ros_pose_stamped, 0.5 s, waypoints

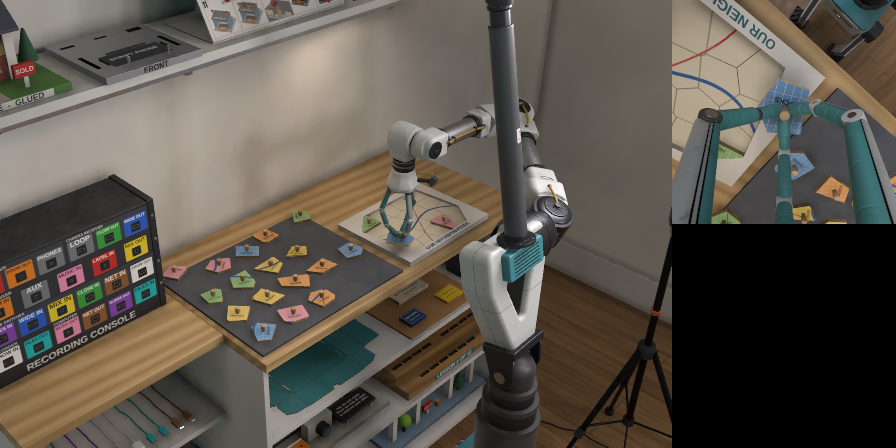R 460 -93 72, 0 1 -100, -11 99 1, 8, tips 0 -10 199, 10 5 199, -8 5 199. Base. Camera -781 1450 1332, 59 -61 -53, -72 -69 0
pose: {position: {x: 0.4602, y: -0.0927, z: 0.0716}, orientation: {x: -0.057, y: 0.998, z: 0.004, w: 0.003}}
gripper: {position: 0.0083}
thumb: {thumb_x: 0.0000, thumb_y: -0.0104, thumb_z: 0.1989}
index: {index_x: 0.0103, index_y: 0.0052, index_z: 0.1993}
middle: {middle_x: -0.0082, middle_y: 0.0052, middle_z: 0.1991}
base: {forward: 0.0000, left: 0.0000, turn_left: 0.000}

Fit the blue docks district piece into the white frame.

pose: {position: {x: 0.4600, y: -0.1449, z: 0.0628}, orientation: {x: 0.065, y: 0.998, z: -0.001, w: 0.001}}
gripper: {position: 0.0000}
thumb: {thumb_x: 0.0000, thumb_y: -0.0026, thumb_z: 0.1961}
index: {index_x: 0.0003, index_y: 0.0002, index_z: 0.1953}
middle: {middle_x: 0.0003, middle_y: -0.0009, middle_z: 0.1950}
base: {forward: 0.0000, left: 0.0001, turn_left: 0.000}
